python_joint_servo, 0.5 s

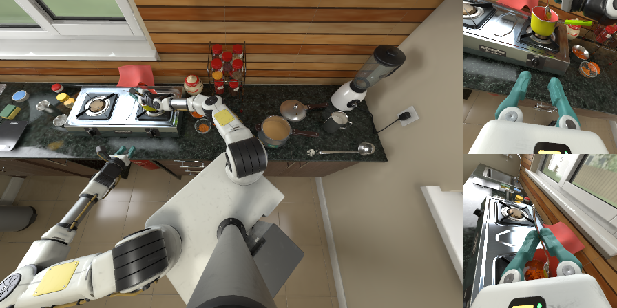R joints 27 107 80 54 -63 -16 108, 761 -85 277, 93 34 -9, 32 -71 62, 1. L joints 67 92 62 111 26 -3 -128, 533 111 234, 63 -63 -45, -70 -71 0, 29. Torso joints 886. Camera -16 -39 912, 26 -25 -93, -70 -71 0
right.servo_j([0.477, 1.872, 1.391, 0.936, -1.102, -0.274, 1.883])
right.gripper.move(0.001)
left.servo_j([1.173, 1.600, 1.087, 1.942, 0.455, -0.050, -2.227])
left.gripper.move(0.029)
torso.move(0.886)

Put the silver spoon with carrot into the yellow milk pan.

right.servo_j([0.430, 1.900, 1.329, 0.859, -1.305, -0.293, 1.926])
right.gripper.move(0.000)
